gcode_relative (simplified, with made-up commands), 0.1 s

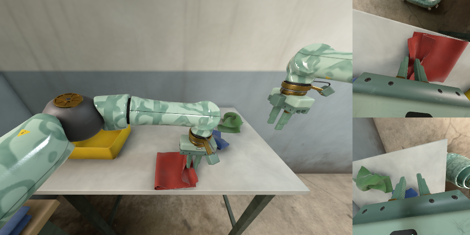R 589 -371 993, 0 0 -100, -100 -1 0, 30. L 505 -59 869, 0 10 -99, -1 99 10, 16. Base. Head 0 32. Camera 226 0 1243, 85 0 -52, 0 -100 0

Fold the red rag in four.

T2 G91 G1 X-0.1 Y-6.9 Z0.6 A-0.7 B0.0 C-0.1 S16.5
